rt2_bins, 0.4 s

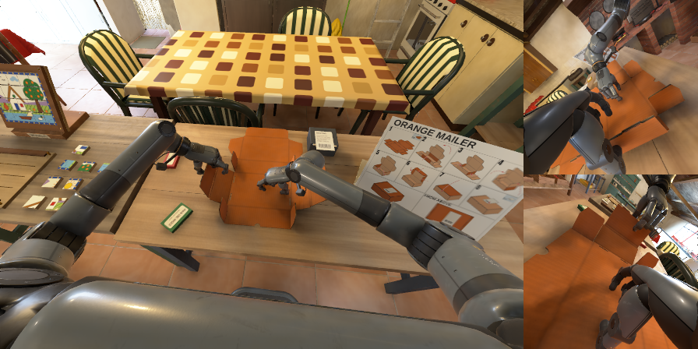R 521 5 8, 0 1 -100, 22 97 1, 35, tips 17 11 112, 27 82 113, 6 44 75, -13 40 66. L 523 224 95, 3 -17 -98, -15 97 -18, 35, tips 17 -11 112, 27 -81 113, 6 -44 75, -13 -40 67. Base. Head 6 54. Camera 119 8 669, 58 6 -81, 11 -99 0

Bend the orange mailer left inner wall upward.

0 128 128 128 128 128 128 164 128 128 128 128 128 128 128 128 128 128 128 128 129 74 149 128 128 128 163 129 128 128 128 128 128 128 128 128 128 128 128 128 128 128 128 128
